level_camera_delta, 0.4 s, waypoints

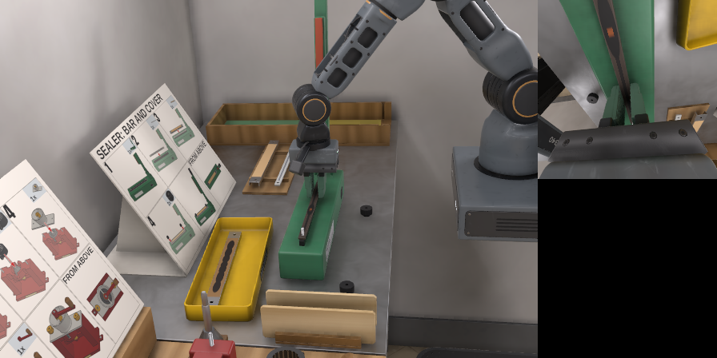R 53 620 1268, 1 100 0, -98 1 21, 13. Base. Camera 1559, -3 42 91, 100 8 0

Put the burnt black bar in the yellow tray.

R496474498500500500487 B500500500
